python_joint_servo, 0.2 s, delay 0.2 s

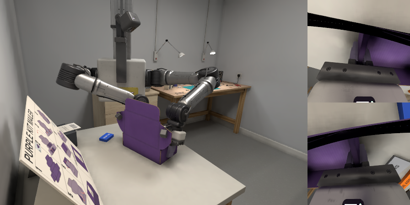R joints 100 -1 -110 98 -93 82 -36, 444 76 24, 21 -20 -96, -70 -71 0, 9. L joints 104 43 -119 96 97 -53 5, 592 225 27, 22 -20 -96, -70 -71 -1, 9. Torso joints 398. Base. Camera 1232 89 437, -95 10 -29, 9 99 4
right.servo_j([1.751, -0.023, -1.915, 1.712, -1.618, 1.434, -0.634])
right.gripper.move(0.009)
left.servo_j([1.809, 0.751, -2.077, 1.668, 1.685, -0.919, 0.086])
left.gripper.move(0.009)
torso.move(0.398)
base.move(0.000, 0.000, 0.000)

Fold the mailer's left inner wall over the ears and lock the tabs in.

right.servo_j([1.750, -0.023, -1.916, 1.712, -1.619, 1.434, -0.634])
right.gripper.move(0.030)
left.servo_j([1.807, 0.750, -2.077, 1.668, 1.685, -0.918, 0.086])
left.gripper.move(0.030)
